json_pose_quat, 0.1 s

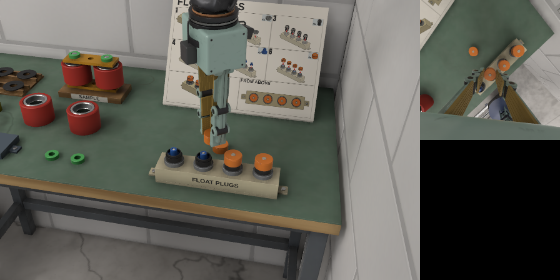R 711 -444 127, 2 -2 -100, -82 -57 -1, 37. Base. Camera -65 -571 661, 80 14 -58, 18 -98 2
{"arm": {"position": [0.711, -0.444, 0.127], "rotation": [0.002, 0.887, -0.462, 0.013], "gripper": 0.037}, "base": [0.000, 0.000, 0.000]}

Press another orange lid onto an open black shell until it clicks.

{"arm": {"position": [0.694, -0.430, 0.115], "rotation": [0.000, 0.887, -0.462, 0.001], "gripper": 0.026}}
